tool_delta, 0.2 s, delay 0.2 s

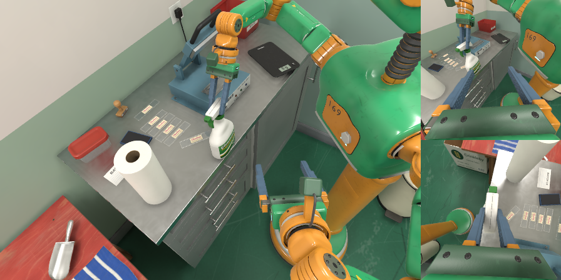R -48 528 495, -24 87 -42, -87 0 49, 26. L 91 457 245, 0 43 90, 100 -2 1, 80. Camera 746, -10 81 58, 99 12 0

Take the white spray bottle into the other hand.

R528504458509501481474 L499446563501505500500
